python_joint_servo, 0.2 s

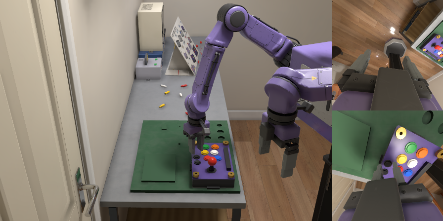R joints 132 9 3 112 -16 -24 101, 448 -257 101, 0 0 -100, -98 -21 0, 30. L joints 162 41 30 112 -18 -93 65, 440 241 391, 0 0 -100, 0 -100 0, 94. Torso joints 827. Base. Camera 939 897 982, -27 -83 -49, -95 32 -2
right.servo_j([2.300, 0.150, 0.053, 1.954, -0.286, -0.427, 1.757])
right.gripper.move(0.030)
left.servo_j([2.831, 0.723, 0.526, 1.949, -0.314, -1.617, 1.137])
left.gripper.move(0.094)
torso.move(0.827)
base.move(0.000, 0.000, 0.000)

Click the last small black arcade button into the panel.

right.servo_j([2.527, 0.173, 0.050, 2.087, -0.252, -0.544, 1.788])
left.servo_j([2.828, 0.722, 0.526, 1.950, -0.317, -1.614, 1.137])
